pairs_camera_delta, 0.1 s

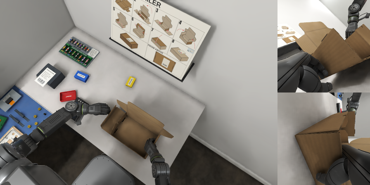R 82 297 1047, 36 -17 92, -82 -52 23, 5, tips 13 29 103, 17 46 104, 3 47 103, -11 46 102, -23 47 91. L -190 125 1094, 66 26 71, -75 27 60, 16, tips 12 -24 105, 17 -52 104, 3 -53 105, -11 -54 103, -23 -56 92. Base. Camera 1112, 0 -37 -93

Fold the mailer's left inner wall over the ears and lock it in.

R: position x=-1 y=-1 z=+0 rotation rx=+0.1 ry=+0.0 rz=+0.0 grip=-5 thumb thumb_x=+1 thumb_y=+13 thumb_z=-4 index index_x=+0 index_y=-4 index_z=-1 middle middle_x=+0 middle_y=-1 middle_z=+0 ring ring_x=+1 ring_y=-2 ring_z=-1 little little_x=+0 little_y=+0 little_z=+0 | L: position x=+16 y=+4 z=-24 rotation rx=+7.0 ry=+2.5 rz=+1.4 grip=+15 thumb thumb_x=+0 thumb_y=+4 thumb_z=+0 index index_x=+1 index_y=-15 index_z=+0 middle middle_x=+0 middle_y=-4 middle_z=+0 ring ring_x=+0 ring_y=-4 ring_z=+0 little little_x=+0 little_y=-4 little_z=+0 | base forward=+0 left=+0 turn_left=+0.0
